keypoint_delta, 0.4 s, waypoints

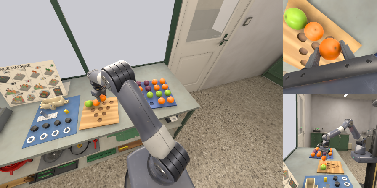R -300 622 509, -8 100 4, 43 0 90, 53. Base. Camera 703, 0 75 66, 100 0 0

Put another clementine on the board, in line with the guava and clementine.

R500540499503500505499500497 B500500500
